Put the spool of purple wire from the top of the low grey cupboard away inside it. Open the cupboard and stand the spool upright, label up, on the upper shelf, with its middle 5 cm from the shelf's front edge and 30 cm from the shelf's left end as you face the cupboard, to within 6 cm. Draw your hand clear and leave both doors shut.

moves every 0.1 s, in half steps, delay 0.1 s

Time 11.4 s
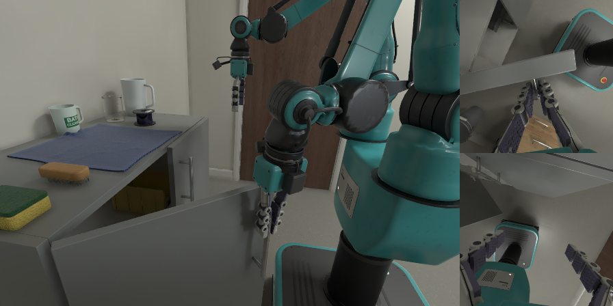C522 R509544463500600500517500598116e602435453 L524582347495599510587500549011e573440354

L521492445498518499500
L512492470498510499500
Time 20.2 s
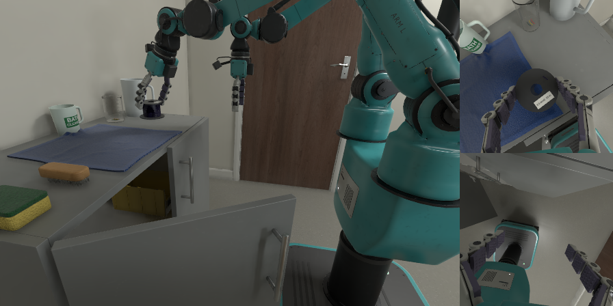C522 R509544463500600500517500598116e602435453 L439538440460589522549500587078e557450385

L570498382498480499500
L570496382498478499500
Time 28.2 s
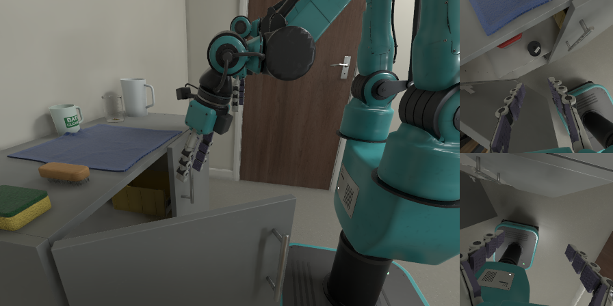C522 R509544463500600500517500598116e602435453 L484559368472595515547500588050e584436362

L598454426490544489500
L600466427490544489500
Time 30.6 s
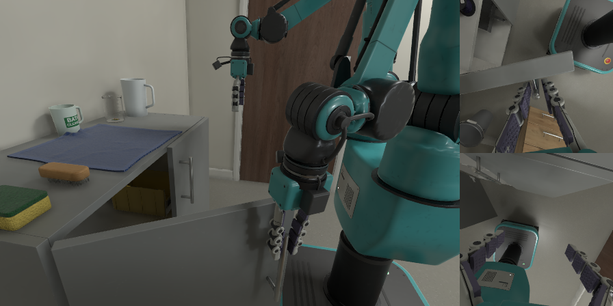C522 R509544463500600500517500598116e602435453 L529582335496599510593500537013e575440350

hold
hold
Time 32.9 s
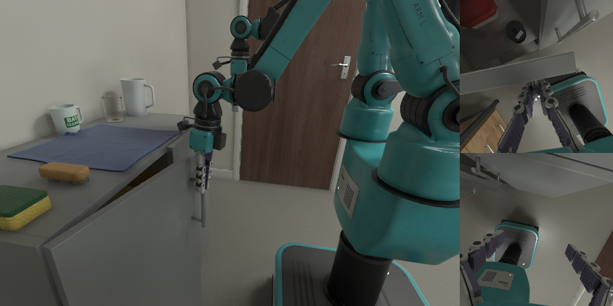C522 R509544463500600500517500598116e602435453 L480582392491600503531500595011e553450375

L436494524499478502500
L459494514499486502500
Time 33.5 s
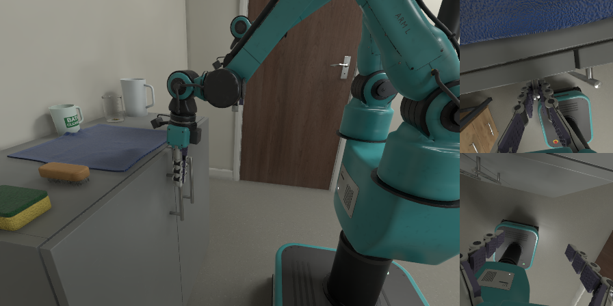C522 R509544463500600500517500598116e602435453 L468582396490599502517500598011e549454377

L502494501
L502494501500500500531
hold
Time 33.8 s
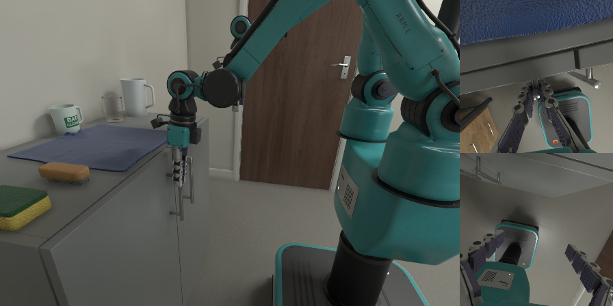C522 R509544463500600500517500598116e602435453 L468582396490599502517500598011e549454377

hold
hold
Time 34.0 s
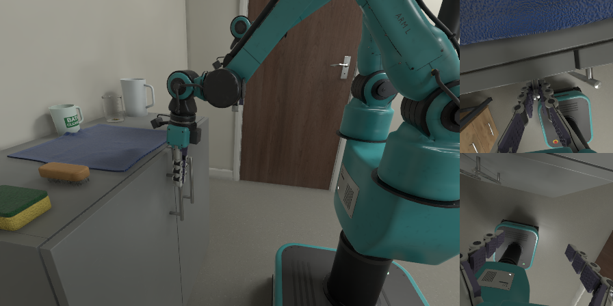C522 R509544463500600500517500598116e602435453 L468582396490599502517500598016e549454377

hold
hold
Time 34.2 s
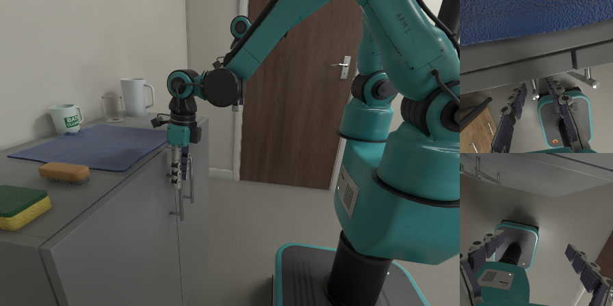C522 R509544463500600500517500598116e602435453 L468582397490599502517500598042e549454377

L502496499500500500504
L509490496
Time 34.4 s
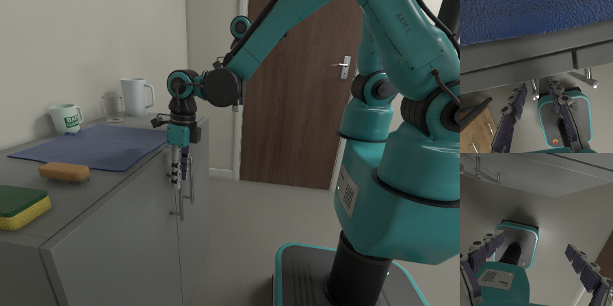C522 R509544463500600500517500598116e602435453 L468582396490599502517500598045e549454377

L520478495500500500515
L539456492
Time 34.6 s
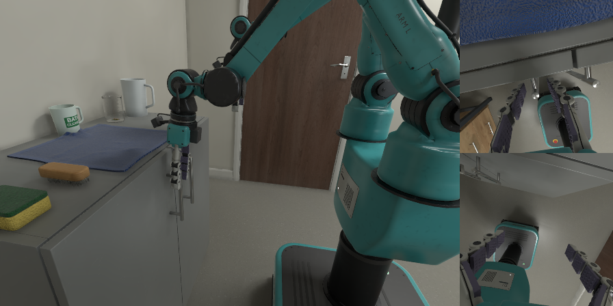C522 R509544463500600500517500598116e602435453 L468581396490599502517500598050e549454377

L556436490500500500523
L571416488
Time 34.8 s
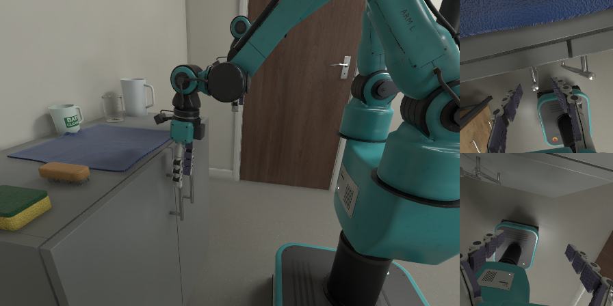C522 R509544463500600500517500598116e602435453 L473576395490599502517500598073e555449376

L580408486500500500522
L580408486
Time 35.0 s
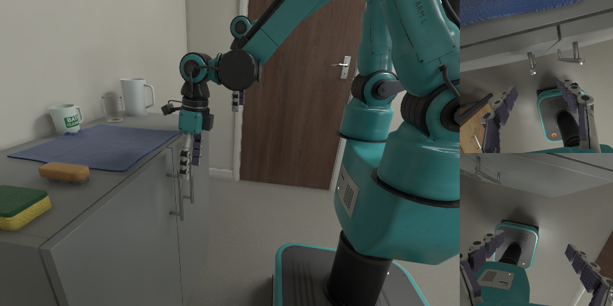C522 R509544463500600500517500598116e602435453 L478570395490599502517500599083e559446375

L576416487500500500509
L559436489
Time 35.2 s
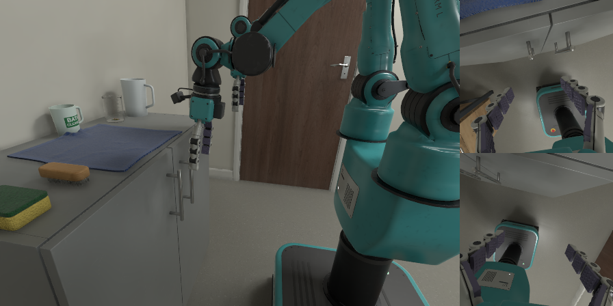C522 R509544463500600500517500598116e602435453 L486561393490599502517500599100e573439372

L539456492
L520476495
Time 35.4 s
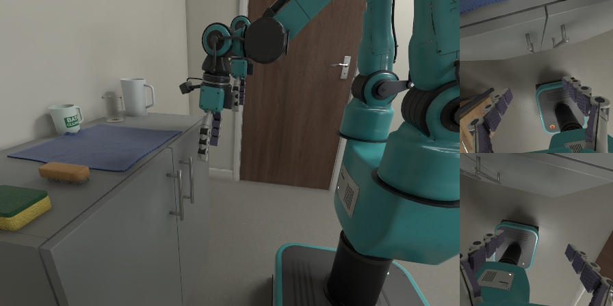C522 R509544463500600500517500598116e602435453 L490557392489599502517500599100e577438371

L509488498
hold
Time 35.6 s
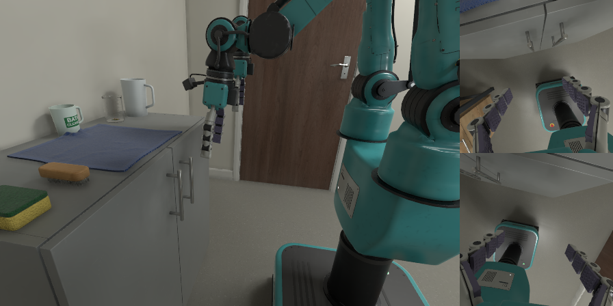C522 R509544463500600500517500598116e602435453 L491556392490599502517500599100e580437370

hold
hold
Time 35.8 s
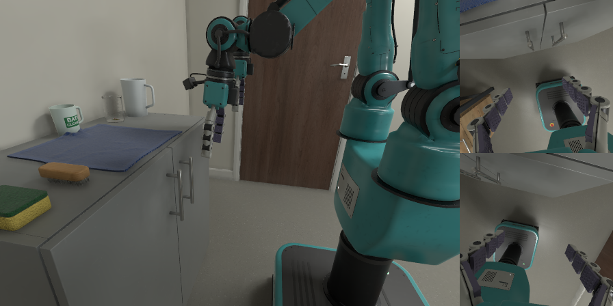C522 R509544463500600500517500598116e602435453 L491556392490599502517500599100e581436370

hold
hold
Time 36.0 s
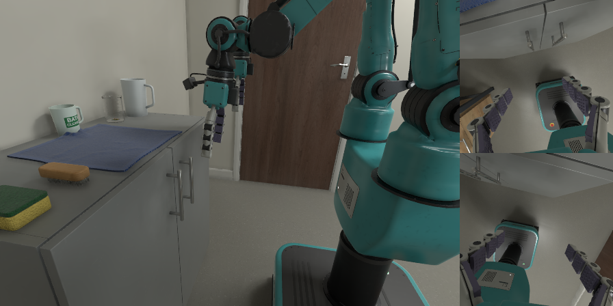C522 R509544463500600500517500598116e602435453 L491556392490599502517500599100e581436370

hold
hold
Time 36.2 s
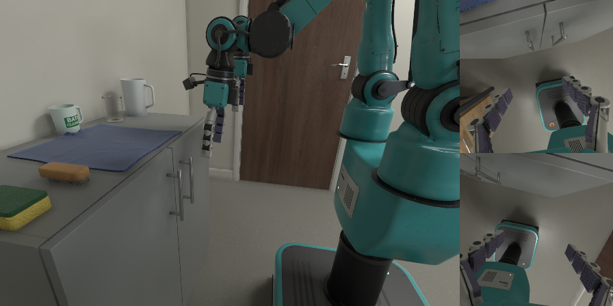C522 R509544463500600500517500598116e602435453 L491556392490599502517500599100e581436370

hold
hold
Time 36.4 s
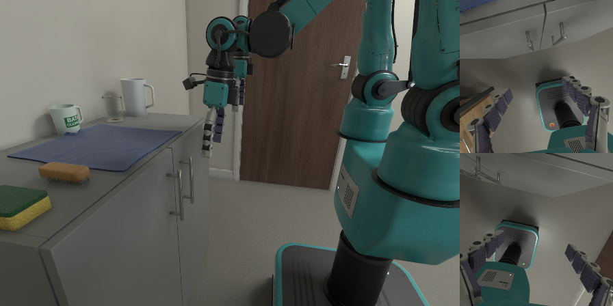C522 R509544463500600500517500598116e602435453 L491556392490599502517500599100e581436370

done
